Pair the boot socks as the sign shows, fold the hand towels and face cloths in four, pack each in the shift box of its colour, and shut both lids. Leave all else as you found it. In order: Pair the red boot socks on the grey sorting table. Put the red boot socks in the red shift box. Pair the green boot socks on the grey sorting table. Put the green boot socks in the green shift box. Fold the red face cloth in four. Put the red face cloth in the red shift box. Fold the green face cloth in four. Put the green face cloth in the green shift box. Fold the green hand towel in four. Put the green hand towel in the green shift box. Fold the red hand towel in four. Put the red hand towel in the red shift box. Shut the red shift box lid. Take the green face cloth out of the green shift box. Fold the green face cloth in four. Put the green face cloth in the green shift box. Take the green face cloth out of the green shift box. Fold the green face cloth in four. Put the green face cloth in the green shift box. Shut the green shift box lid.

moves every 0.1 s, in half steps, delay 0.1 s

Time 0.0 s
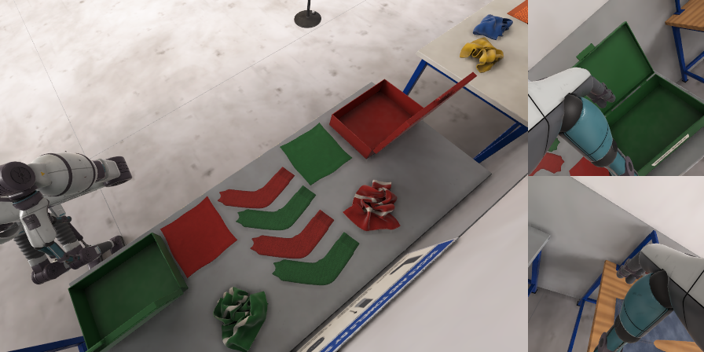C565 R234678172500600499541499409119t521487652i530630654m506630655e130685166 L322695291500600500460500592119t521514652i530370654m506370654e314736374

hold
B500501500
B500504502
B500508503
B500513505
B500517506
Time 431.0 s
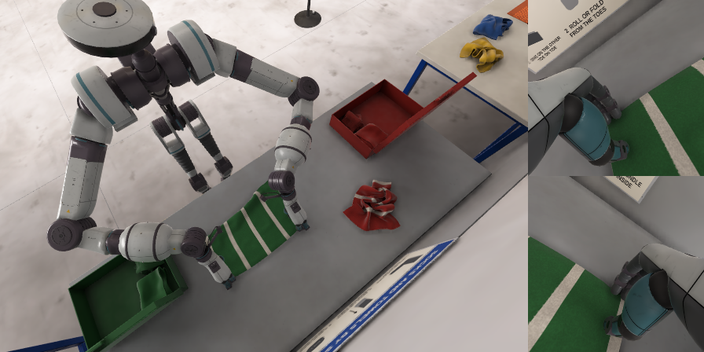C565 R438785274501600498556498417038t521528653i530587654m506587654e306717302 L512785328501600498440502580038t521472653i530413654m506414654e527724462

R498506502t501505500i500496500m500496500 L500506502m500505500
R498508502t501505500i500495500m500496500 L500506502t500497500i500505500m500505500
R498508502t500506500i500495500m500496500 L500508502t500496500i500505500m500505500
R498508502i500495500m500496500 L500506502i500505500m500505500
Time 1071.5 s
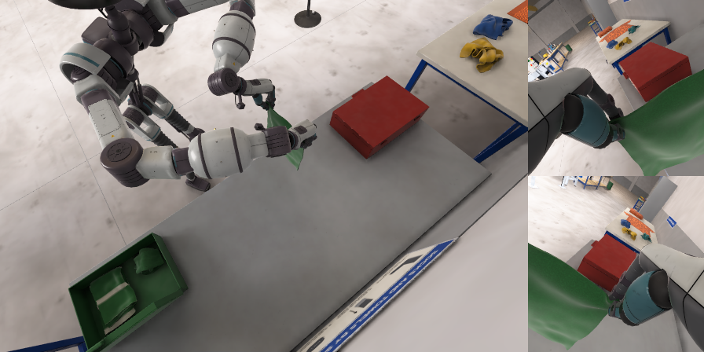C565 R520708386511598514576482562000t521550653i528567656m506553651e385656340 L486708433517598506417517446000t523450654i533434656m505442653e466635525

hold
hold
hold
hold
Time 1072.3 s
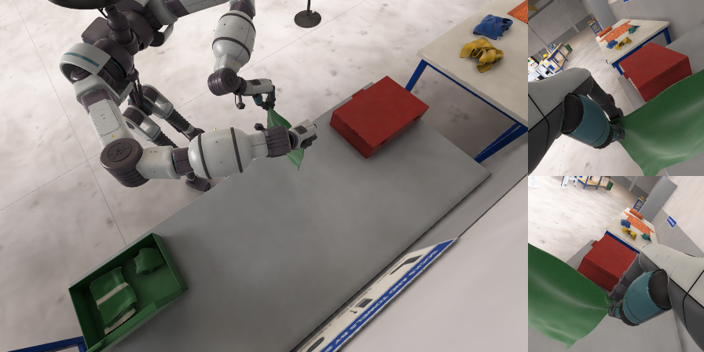C565 R520708386511598514576482562000t521550653i528567656m506553651e385656340 L486708433517598506417517446000t523450654i533434656m505442653e466635525

hold
hold
hold
hold
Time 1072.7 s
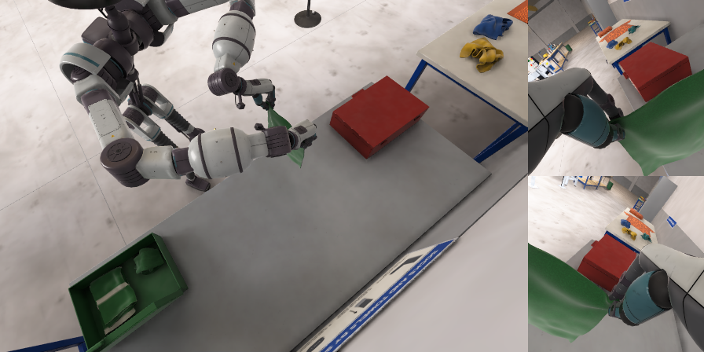C565 R520708386511598514576482562000t521550653i528567656m506553651e385656340 L486708433517598506417517446000t523450654i533434656m505442653e466635525

hold
hold
hold
hold
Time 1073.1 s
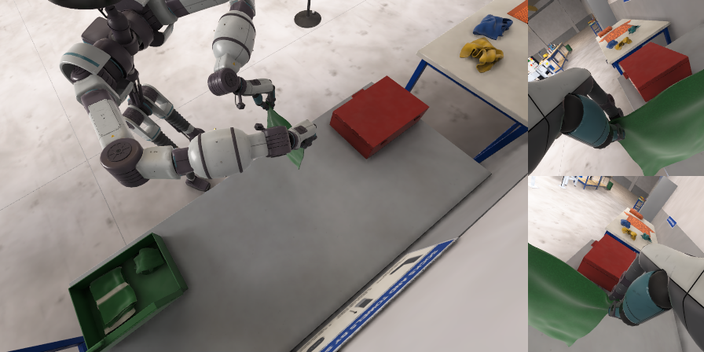C565 R520708386511598514576482562000t521550653i528567656m506553651e385656340 L486708433517598506417517446000t523450654i533434656m505442653e466635525

hold
hold
hold
hold
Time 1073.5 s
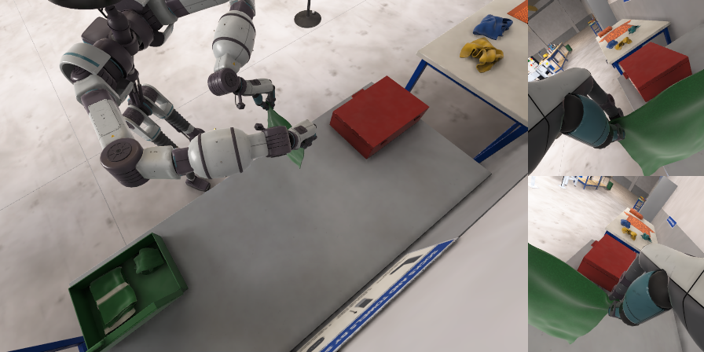C565 R520708386511598514576482562000t521550653i528567656m506553651e385656340 L486708433516598506417517446000t523450654i533434656m505442653e466635525

hold
R503502506 L503506506e497490504
R504504513 L504512513e497486508
R507506521 L508516519e493476507
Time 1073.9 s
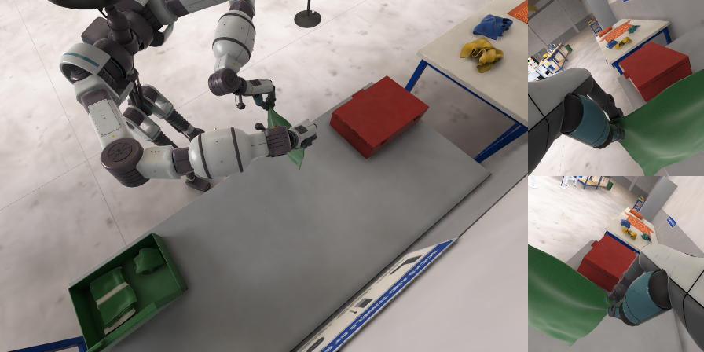C565 R521709387511598514576482562000t521550653i528567656m506553651e386656340 L486710434517598506418517446000t523450654i533434656m505442653e466634525

R511508526 L513520524e491468511
R515506526 L515518524e489464511
R515514524 L515522526e496484516
R517516520 L517522522e502502514
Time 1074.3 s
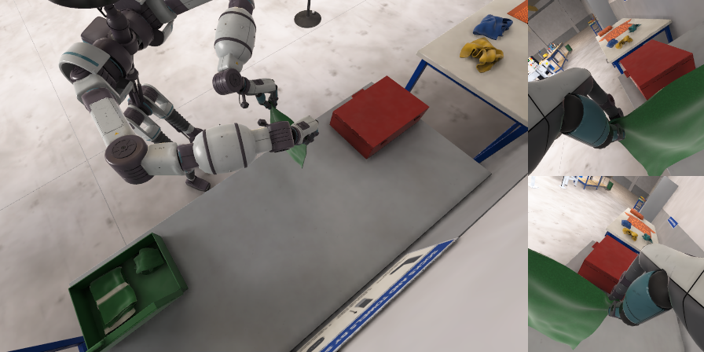C565 R523711393511598514576482562000t521550653i528567656m506553651e389656342 L489714439517598506418518446000t523450654i533434656m505442653e464628528

R519516521 L519524521
R524514519 L522520519
R524512517 L524518517
R520520517 L520522515
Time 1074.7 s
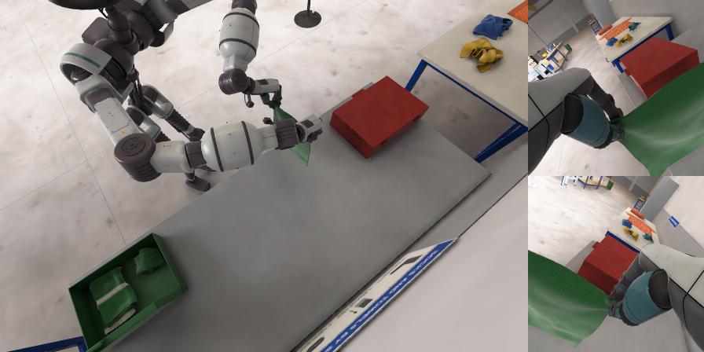C565 R528714397511598514576483562000t521550653i528567656m506553651e394658346 L494719443516598506418517446000t523450654i533434656m505442653e465630532

R515526512 L515526512
R507530505 L507528505
R500532498 L500532500
R491532493e493510493 L491532493e502512482
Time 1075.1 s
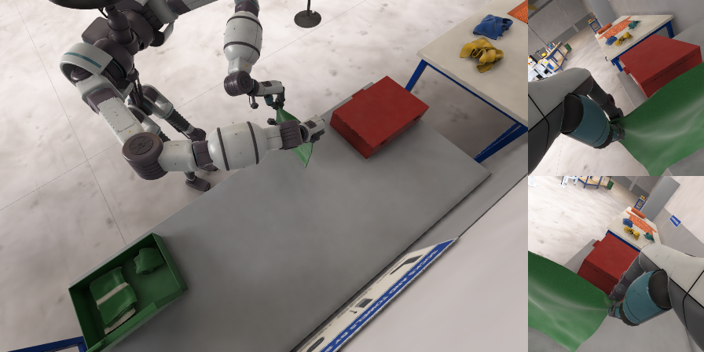C565 R530720398511598514576483562000t521550653i528567656m506553651e396662347 L496725445516598506417517446000t523450654i533434656m505442653e467634532

R483526488e485506488 L483526488502498498500
R476514483500498498500e474508480 L478514483
R470510480e471508478 L474508482500500498500
R471510478502500498500e467508475 L470508480
